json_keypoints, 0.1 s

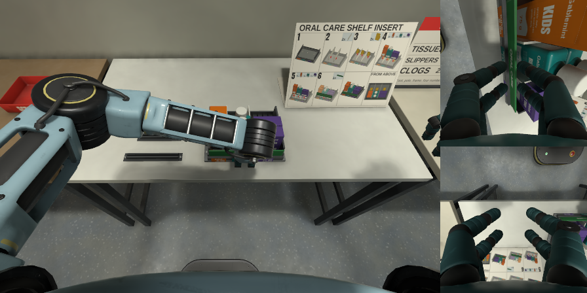R 344 -438 1155, 0 1 -100, -1 100 1, 34, tips 18 -25 131, 19 25 131, -19 25 131, -19 -25 131. L 449 -70 958, 44 2 -90, 90 -2 44, 13, tips 18 12 133, 19 -17 131, -19 -16 131, -19 14 132. Base. Head 0 57. Camera 123 -3 1482, 54 0 -84, 0 -100 0
{"right": {"points": [343.2, -438.3, 1274.5, 344.0, -464.5, 1154.4, 343.5, -410.6, 1154.7], "thumb": [18.2, -25.0, 131.1], "index": [18.6, 25.1, 131.3], "middle": [-18.6, 24.9, 131.1], "ring": [-18.6, -24.8, 131.3]}, "left": {"points": [395.4, -71.7, 1065.7, 463.4, -70.1, 965.4, 434.1, -69.6, 950.9], "thumb": [18.2, 12.1, 133.3], "index": [18.6, -16.8, 131.0], "middle": [-18.6, -16.4, 130.8], "ring": [-18.6, 13.5, 132.0]}, "base": [0.0, 0.0, 0.000], "head": [0.000, 0.994]}

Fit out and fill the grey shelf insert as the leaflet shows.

{"right": {"points": [343.1, -438.3, 1274.5, 344.1, -481.9, 1154.3, 343.2, -393.6, 1154.7], "thumb": [18.2, -43.0, 131.1], "index": [18.6, 43.0, 131.3], "middle": [-18.6, 42.2, 131.0], "ring": [-18.6, -42.1, 131.3]}, "left": {"points": [403.4, -67.0, 1105.0, 480.9, -66.6, 1006.4, 413.1, -65.5, 980.0], "thumb": [18.2, 39.1, 131.2], "index": [18.6, -39.8, 131.0], "middle": [-18.6, -39.4, 130.8], "ring": [-18.6, 39.5, 131.0]}, "base": [0.1, 0.0, 0.000]}
